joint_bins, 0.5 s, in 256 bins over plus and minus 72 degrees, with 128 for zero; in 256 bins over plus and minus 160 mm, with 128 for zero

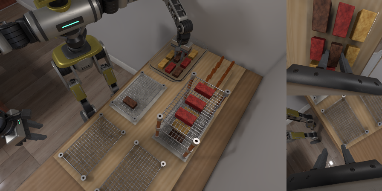R joints 114 69 -111 100 -64 80 -60, 428 -301 205, 1 34 -94, 100 -4 0, 42. L joints 75 93 -94 103 -93 71 -62, 325 492 52, 0 0 -100, -95 -31 0, 31. Torso joints 393. Base. Camera 840 -101 828, -44 28 -85, 56 83 -1

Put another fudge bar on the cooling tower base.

128 128 128 128 128 128 128 98 135 127 143 141 132 150 169 68 128 128 128 128
